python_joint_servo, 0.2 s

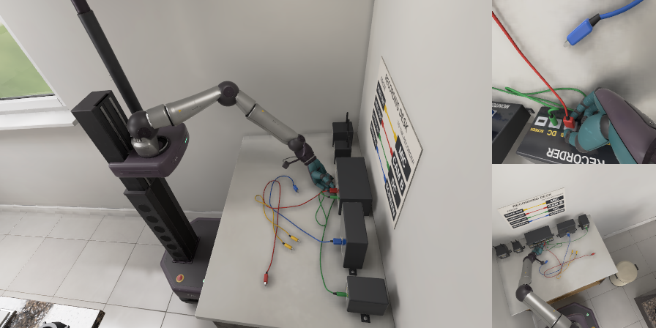R joints -29 88 -35 56 -35 25 -70, 768 -14 44, 71 -70 -4, 3 8 -100, 10, tips 16 29 124, 15 65 126, 6 44 72, -10 41 64, -22 39 59. Torso joints 807. Base. Camera 694 -759 911, -24 70 -68, 97 16 -18
arm.servo_j([-0.513, 1.528, -0.604, 0.971, -0.609, 0.428, -1.216])
arm.gripper.move(0.010)
arm.move_thumb(0.016, 0.029, 0.124)
arm.move_index(0.015, 0.065, 0.126)
arm.move_middle(0.006, 0.044, 0.072)
arm.move_ring(-0.010, 0.041, 0.064)
arm.move_little(-0.022, 0.039, 0.059)
torso.move(0.807)
base.move(0.000, 0.000, 0.000)

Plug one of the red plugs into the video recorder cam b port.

arm.servo_j([-0.514, 1.522, -0.591, 0.969, -0.606, 0.452, -1.231])
arm.move_thumb(0.016, 0.030, 0.124)
arm.move_index(0.014, 0.065, 0.126)
arm.move_middle(0.006, 0.044, 0.074)
arm.move_ring(-0.010, 0.041, 0.065)
